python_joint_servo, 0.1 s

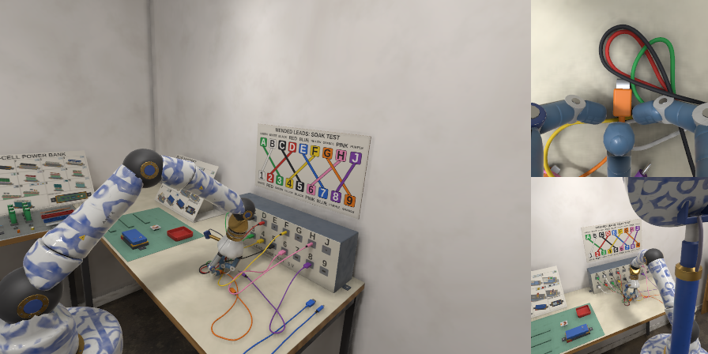R joints 1 39 -9 86 20 67 -19, 549 -5 7, -14 24 -96, 99 4 -13, 27, tips 0 -22 133, 19 11 133, 18 -11 95. Torso joints 425. Base. Camera 30 -677 561, 70 67 -24, 70 -71 6
arm.servo_j([0.016, 0.688, -0.157, 1.498, 0.345, 1.161, -0.337])
arm.gripper.move(0.027)
arm.move_thumb(0.000, -0.022, 0.133)
arm.move_index(0.019, 0.011, 0.133)
arm.move_middle(0.018, -0.011, 0.095)
torso.move(0.425)
base.move(0.000, 0.000, 0.000)

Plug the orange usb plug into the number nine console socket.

arm.servo_j([0.018, 0.692, -0.155, 1.509, 0.347, 1.145, -0.342])
arm.move_thumb(0.000, -0.021, 0.133)
